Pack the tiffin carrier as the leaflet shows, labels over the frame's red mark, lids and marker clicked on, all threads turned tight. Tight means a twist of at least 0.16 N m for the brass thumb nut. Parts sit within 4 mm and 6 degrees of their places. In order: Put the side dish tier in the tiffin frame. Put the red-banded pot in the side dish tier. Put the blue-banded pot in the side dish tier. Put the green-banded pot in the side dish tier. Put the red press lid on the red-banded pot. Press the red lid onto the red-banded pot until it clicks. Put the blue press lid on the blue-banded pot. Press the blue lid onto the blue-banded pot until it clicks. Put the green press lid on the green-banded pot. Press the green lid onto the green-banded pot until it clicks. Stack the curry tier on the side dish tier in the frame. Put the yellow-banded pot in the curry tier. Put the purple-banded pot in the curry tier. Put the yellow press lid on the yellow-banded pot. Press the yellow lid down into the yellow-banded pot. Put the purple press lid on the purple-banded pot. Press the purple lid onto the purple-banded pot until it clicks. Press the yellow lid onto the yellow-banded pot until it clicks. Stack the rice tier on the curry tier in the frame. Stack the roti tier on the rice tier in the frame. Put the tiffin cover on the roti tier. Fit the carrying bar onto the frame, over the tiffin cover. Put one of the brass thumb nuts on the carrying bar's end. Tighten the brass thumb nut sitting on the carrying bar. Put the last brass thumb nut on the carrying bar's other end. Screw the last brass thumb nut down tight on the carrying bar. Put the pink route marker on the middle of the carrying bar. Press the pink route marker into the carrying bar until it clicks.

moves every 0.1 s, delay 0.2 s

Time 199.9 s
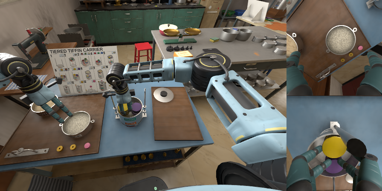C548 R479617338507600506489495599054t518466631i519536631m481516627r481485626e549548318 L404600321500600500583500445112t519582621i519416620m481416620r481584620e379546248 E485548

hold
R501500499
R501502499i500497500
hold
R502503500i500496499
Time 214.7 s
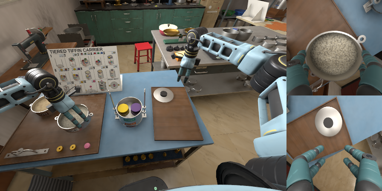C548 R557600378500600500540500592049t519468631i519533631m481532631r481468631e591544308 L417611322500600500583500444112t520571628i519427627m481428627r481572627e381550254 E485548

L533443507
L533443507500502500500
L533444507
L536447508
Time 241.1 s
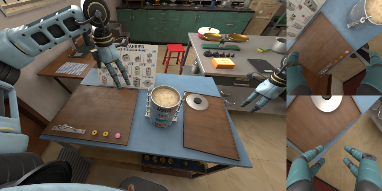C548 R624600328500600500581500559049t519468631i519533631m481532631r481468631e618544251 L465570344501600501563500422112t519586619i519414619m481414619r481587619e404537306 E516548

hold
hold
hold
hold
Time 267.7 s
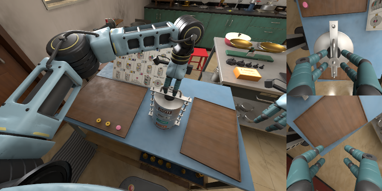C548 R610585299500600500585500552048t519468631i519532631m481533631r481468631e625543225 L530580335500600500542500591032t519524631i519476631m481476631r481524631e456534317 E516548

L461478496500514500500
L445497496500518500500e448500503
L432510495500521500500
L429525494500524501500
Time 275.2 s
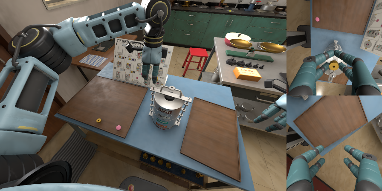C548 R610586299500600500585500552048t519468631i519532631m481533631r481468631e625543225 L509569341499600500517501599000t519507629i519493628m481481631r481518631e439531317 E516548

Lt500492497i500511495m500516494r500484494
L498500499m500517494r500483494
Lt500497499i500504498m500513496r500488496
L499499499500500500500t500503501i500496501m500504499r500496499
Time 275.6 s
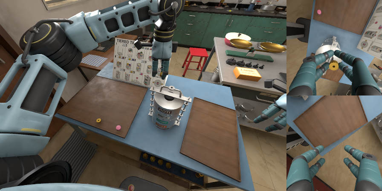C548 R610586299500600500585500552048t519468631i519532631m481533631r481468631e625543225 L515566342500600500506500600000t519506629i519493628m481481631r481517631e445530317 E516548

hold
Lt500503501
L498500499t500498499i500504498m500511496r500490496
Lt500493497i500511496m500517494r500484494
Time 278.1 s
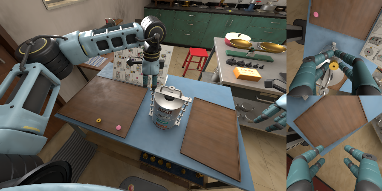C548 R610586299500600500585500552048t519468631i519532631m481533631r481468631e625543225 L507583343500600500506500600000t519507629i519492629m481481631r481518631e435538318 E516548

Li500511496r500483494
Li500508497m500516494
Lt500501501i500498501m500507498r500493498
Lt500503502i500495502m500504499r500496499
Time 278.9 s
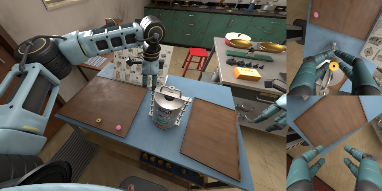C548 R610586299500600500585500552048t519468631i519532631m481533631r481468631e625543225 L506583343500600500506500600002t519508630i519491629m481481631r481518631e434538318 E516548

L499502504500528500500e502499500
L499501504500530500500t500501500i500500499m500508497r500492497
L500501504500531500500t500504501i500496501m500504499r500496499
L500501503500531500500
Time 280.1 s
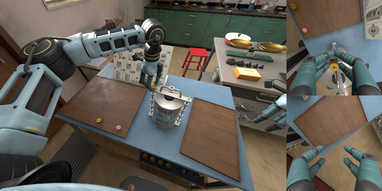C548 R610586299500600500585500552048t519468631i519532631m481533631r481468631e625543225 L507585345500600500559500580000t519506629i519494628m481482631r481518631e436539319 E516548

Lt500514502i500487502m500497500r500503500
L498498499t500512501i500488502m500497500r500504500
L499494499i500493501m500497500r500504500
L499489499m500498501
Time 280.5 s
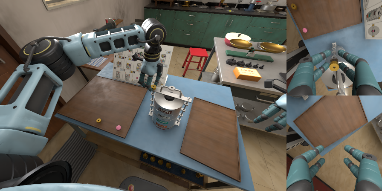C548 R610586299500600500585500552048t519468631i519532631m481533631r481468631e625543225 L507585345500600500559500580020t519518631i519483630m481480630r481520631e436539319 E516548

L502484497500488500500r500501500
L505481494500471500500
L508484492501457500500
L509490491501451500500t500498500i500502500m500503500r500498500
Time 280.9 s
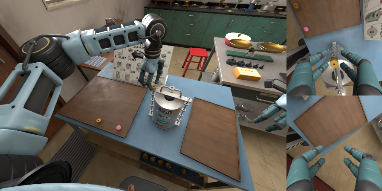C548 R610586299500600500585500552048t519468631i519532631m481533631r481468631e625543225 L508581345500600500553500585029t519523631i519478631m481477631r481523631e436537318 E516548

L506496493500449500500t500495500i500504500m500506499r500496500
L503499496500449499500
L500502498500449499500t500495500i500504500m500505500r500496500
L499505499500449499500t500495500i500504500m500504500r500496500
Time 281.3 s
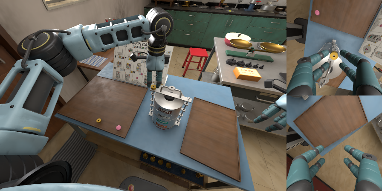C548 R610586299500600500585500552048t519468631i519532631m481533631r481468631e625543225 L511578342499600500497500600024t519520631i519480631m481480631r481521631e439534318 E516548

L498508499500449500500t500495500i500504500m500504500r500496500
L499510499500449500500t500495500i500504500m500505500r500496500
L499510499500449500500t500495500i500504500r500496500
L499509499500449500500t500495500i500504500m500504500r500496500e500497499
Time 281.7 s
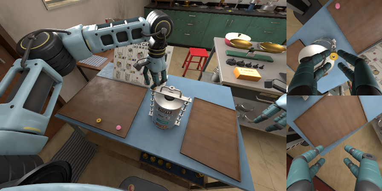C548 R610586299500600500585500552048t519468631i519532631m481533631r481468631e625543225 L511580342500600500439499579013t519514631i519485631m481485631r481516631e439534318 E516548

L498508499500449499500t500495500i500504500m500504500r500496500
L499506499500449499500t500495500i500504500m500505500r500496500
L498504499500461499500t500495500i500504500r500496500
Lt500497500i500504500m500505500r500496500
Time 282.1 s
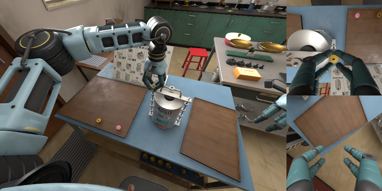C548 R610586299500600500585500552048t519468631i519532631m481533631r481468631e625543225 L511583342500600500404500529003t519508631i519489631m481490631r481512631e438533318 E516548

L498501499500510500500i500504500r500496500
L498500500500540500500i500505500m500500499r500496500
L498500500500561500500i500502499m500502499r500499500
L499500499500569500500t500493497i500509496m500510496r500493497
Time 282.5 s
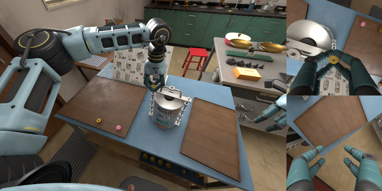C548 R610586299500600500585500552048t519468631i519532631m481533631r481468631e625543225 L511584342500600500401500514000t519505631i519491631m481493632r481508631e438533318 E516548

L499500499500572500500t500488494i500516491m500517492r500486492
L499500498500572500500t500486493i500520489m500519490r500482490
L498499498500573500500m500518490
L498499498500572500500
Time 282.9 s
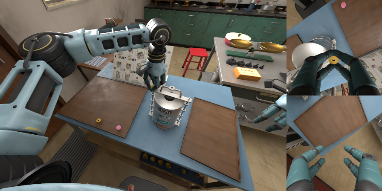C548 R610586299500600500585500552048t519468631i519532631m481533631r481468631e625543225 L511584342500600500443500582000t519504631i519492631m481496630r481507631e438535318 E516548

L498499498500572500500
L498499499501572500500
L497499499501573500500
L497499499500573500500e501501500
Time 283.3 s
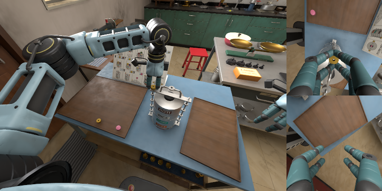C548 R610586299500600500585500552048t519468631i519532631m481533631r481468631e625543225 L511584342500600499527501596000t519503631i519493631m481496630r481507631e438538319 E516548

L497500499500573500500
L498499499500572500500
L498499499500572500500
L498499499500572500500
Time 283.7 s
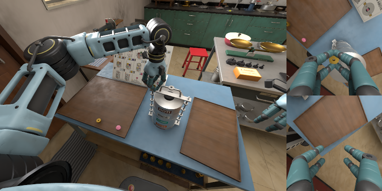C548 R610585299500600500585500552048t519468631i519532631m481533631r481468631e625543225 L511584342500600500592500540000t519503631i519493631m481496630r481507631e438538319 E516548

L498500500500573500500
L499500500500573499500
L499500499500572499500
L498500499500572500500
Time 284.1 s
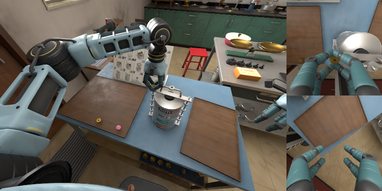C548 R610585299500600500585500552048t519468631i519532631m481533631r481468631e625543225 L511584342499600500594500465000t519503631i519493631m481498629r481506630e439540319 E516548

L498500499500572500500
L498500499500573500500
L498500499500573500500
L498499499500572500500e501499500
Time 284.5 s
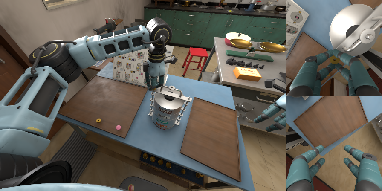C548 R610585299500600500585500552048t519468631i519532631m481533631r481468631e625543225 L511584342500600500523500403000t519503631i519493631m481497630r481507631e439541319 E516548

L498499499500572500500t499490494
L498499499500571500500
L498500499500555500500
L498500499500531500500
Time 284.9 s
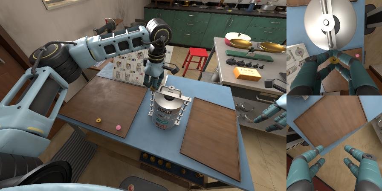C548 R610585299500600500585500552048t519468631i519532631m481533631r481468631e625543225 L511584342500600500439500421000t519501630i519493631m481497630r481507631e439542319 E516548

L498499499500512500500
hold
hold
hold
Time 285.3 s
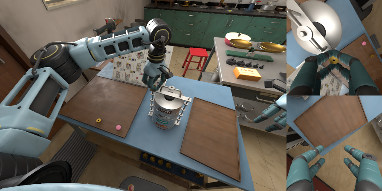C548 R610585299500600500585500552048t519468631i519532631m481533631r481468631e625543225 L511584342500600500414500449000t519501629i519493631m481497630r481507631e439542320 E516548

L498498500500496500500t500494497i500516492m500513493r500485492
L498495500500476500500t500504500i500505497m500502498r500495497
L498493499500452500500t500512502i500495500m500491501r500505500
L498492499500436500500t499513502i500492501m500490501r500507501
L499494499500429499500t499511502i500490502m500491501
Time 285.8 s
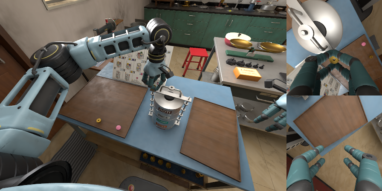C548 R610585299500600500585500552048t519468631i519532631m481533631r481468631e625543225 L511584342500600500418500443000t519502629i519494630m481496630r481507631e439542320 E516548

L499497499500428499500t500504501i500494501
L499499499500428500500t500501500r500502500
L499499499500429500500i500499500
L499499499501429500500e500494499
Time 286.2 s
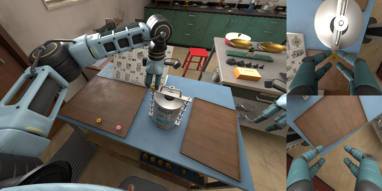C548 R610585299500600500585500552048t519468631i519532631m481533631r481468631e625543225 L511582342500600500475500403012t518515631i519487631m481487631r481513631e439541319 E516548

L499499499501429500500
L499499499500428500500
L498500499500428500500
L498500500500428500500
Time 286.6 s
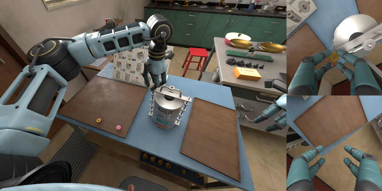C548 R610586299500600500585500552048t519468631i519532631m481533631r481468631e625543225 L511582342500600500566500425013t519515631i519485631m481485631r481514631e439539319 E516548

L498500500501428500500
L499499499501428500500
L499499499501429500500
L499499499500429499500e500494499
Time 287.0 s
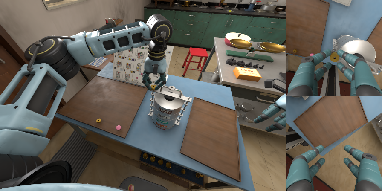C548 R610586299500600500585500552048t519468631i519532631m481533631r481468631e625543225 L511582342500600500600500503013t519515631i519485631m481485631r481514631e439538319 E516548

L499500499500429499500
L499500499500428500500
L499499499500428500500
L499499499500428500500t500495500i500506500m500505500r500495500
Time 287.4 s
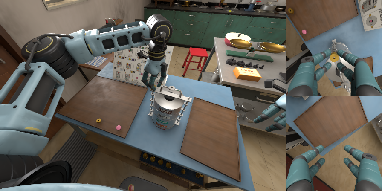C548 R610586299500600500585500552048t519468631i519532631m481533631r481468631e625543225 L511582342500600500563500578013t519515631i519485631m481485631r481514631e438537319 E516548

L499499499500428500500
L498500499500429500500t500495500i500506500m500505500r500495500
L498502499500429500500t500495500i500506500m500505500r500495500
L498504499500428500500t500495500i500506500m500505500r500495500e500494498
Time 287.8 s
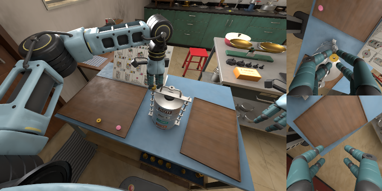C548 R610586299500600500585500552048t519468631i519532631m481533631r481468631e625543225 L511582342500600500491500600009t519512631i519487631m481487631r481512631e439535318 E516548

L499506499500428499500t500495500m500505500r500495500e499494498
L499506499500432499500t500496498i500507497m500506497r500494497
L499504499500453499500t500495498i500507497m500507497r500494498
L498502500500480500500t500491496i500514493m500513494r500488494
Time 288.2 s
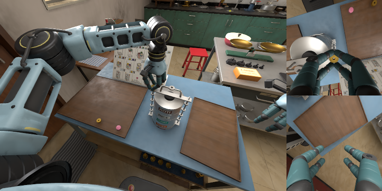C548 R610585299500600500585500552048t519468631i519532631m481533631r481468631e625543225 L511583342499600500418500557000t519507632i519493632m481492631r481507631e439533318 E516548

L498500500500517500500t500487493i500520489m500520490r500482490
L499500499500546500500t500488494i500519490m500518491r500483491
L499500499500564500500t500490496i500517492m500515493r500485493
L498500499500571500500t500490495i500517491m500515492r500486492
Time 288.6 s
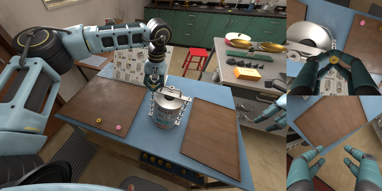C548 R610585299500600500585500552048t519468631i519532631m481533631r481468631e625543225 L511584342500600500401500516000t519505631i519494632m481494631r481505631e438532318 E516548

L498500499500572500500t500489495i500519490m500517491r500483491
L498500499500572500500t500489494i500520488m500517490r500483490
L498500499500572500500
L498500499500573500500i500520488
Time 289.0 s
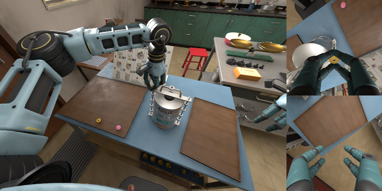C548 R610585299500600500585500552048t519468631i519532631m481533631r481468631e625543225 L511584342500600500444500583000t519504630i519495632m481496630r481504630e438535318 E516548

L498500499500573500500i500521488r500482490
L498500499500572500500e503502501
L498500499501572500500
L498500499501572500500
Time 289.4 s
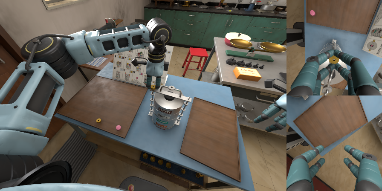C548 R610585299500600500585500552048t519468631i519532631m481533631r481468631e625543225 L511584342500600500528500596000t519504630i519494632m481497630r481505631e438537319 E516548

L498500499500573500500
L498500500500573500500
L498500500500572500500
L498500500500572500500
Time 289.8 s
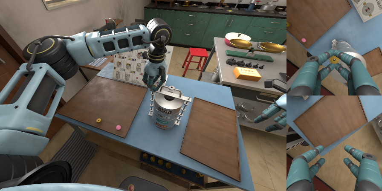C548 R610586299500600500585500552048t519468631i519532631m481533631r481468631e625543225 L511584342500600500587500550000t519504630i519494632m481497630r481505631e438538319 E516548

L498500500500572500500
L499500499500573500500
L499500499500573500500
L499500499500572500500
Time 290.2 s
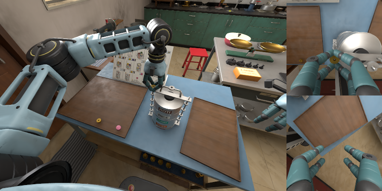C548 R610586300500600500585500552048t519468631i519532631m481533631r481468631e625543225 L511584342499600500589501455000t519504630i519494632m481496630r481506631e439540319 E516548

L498500499500572500500
L498500499499572500500
L498500499499573500500e500501500
L498500500499573500500
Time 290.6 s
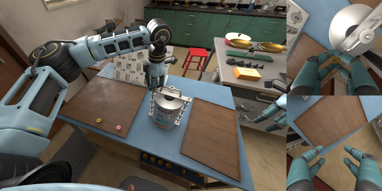C548 R610586299500600500585500552048t519468631i519532631m481533631r481468631e625543225 L511584342500600501522501402000t519504630i519494632m481496630r481506631e439541319 E516548

L498500499500573500500
L498500499500568500500
L498500499500548500500
hold
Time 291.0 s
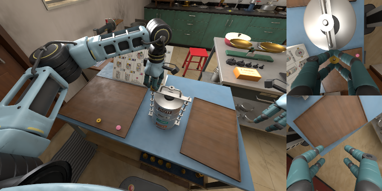C548 R610586299500600500585500552048t519468631i519532631m481533631r481468631e625543225 L511584342500600500438500421000t519504630i519494632m481496630r481506631e439542320 E516548

L499500500500508500500
hold
hold
L498500499t499492497i500516492m500512494r500485493
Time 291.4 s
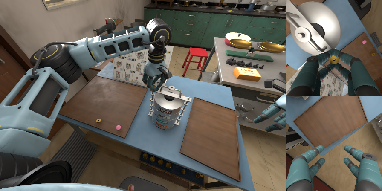C548 R610586299500600500585500552048t519468631i519532631m481533631r481468631e625543225 L511584342500600500411500454000t519504630i519494632m481496630r481506631e439543320 E516548

hold
hold
Lt500491495i500517491m500513493r500484492
L498499500500496500500t500495497i500511494m500508496r500490495
